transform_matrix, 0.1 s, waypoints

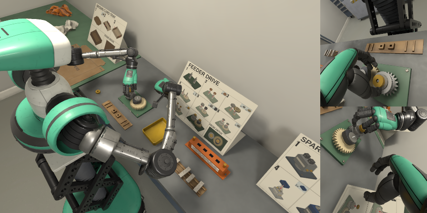R 501 -91 139, 41 10 -91, -3 99 10, 52, tips 14 13 125, 24 80 126, 6 80 125, -10 40 66, -21 39 59. L 400 101 87, 1 0 -100, 77 64 0, 49, tips 8 -11 124, 24 -75 125, 7 -75 125, -10 -40 66, -21 -39 60. Base. Camera -30 -687 938, 43 51 -75, 76 -65 0
right matrix: -0.911 -0.027 0.410 0.501 0.018 0.994 0.105 -0.091 -0.411 0.103 -0.906 0.139; gripper: 0.052; thumb: 0.014 0.013 0.125; index: 0.024 0.080 0.126; middle: 0.006 0.080 0.125; ring: -0.010 0.040 0.066; little: -0.021 0.039 0.059
left matrix: -0.644 0.765 0.006 0.400 0.765 0.644 -0.003 0.101 -0.006 0.003 -1.000 0.087; gripper: 0.049; thumb: 0.008 -0.011 0.124; index: 0.024 -0.075 0.125; middle: 0.007 -0.075 0.125; ring: -0.010 -0.040 0.066; little: -0.021 -0.039 0.060
base: 0.000 0.000 0.000

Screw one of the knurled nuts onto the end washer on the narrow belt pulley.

right matrix: -0.911 -0.027 0.411 0.500 0.018 0.994 0.106 -0.092 -0.411 0.104 -0.906 0.139; thumb: 0.015 0.013 0.125
left matrix: -0.644 0.765 0.006 0.400 0.765 0.644 -0.004 0.096 -0.007 0.002 -1.000 0.088; gripper: 0.033; thumb: 0.007 -0.024 0.123; little: -0.021 -0.039 0.059
